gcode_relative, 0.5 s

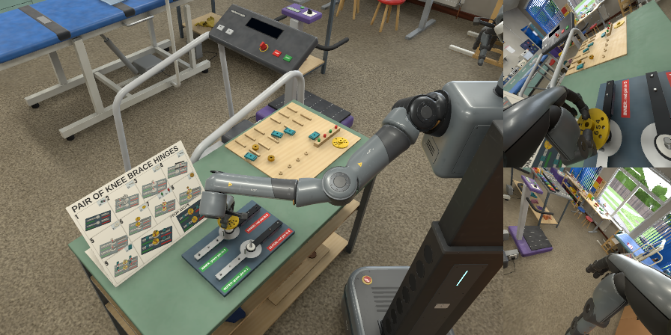R 472 -154 445, 0 -1 -100, 94 -34 0, 96, tips 17 -13 122, 29 106 123, 6 107 125, -18 107 121. L 8 751 92, 1 0 -100, -99 11 -1, 7, tips 17 -29 107, 25 -60 109, 6 -45 63, -14 -43 57. Base. Camera -823 680 1142, 72 -1 -70, -1 -100 0

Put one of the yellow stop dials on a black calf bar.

T2 G91 G1 X-0.7 Y-0.9 Z-2.9 A0.0 B-0.6 C-0.6 S0.0
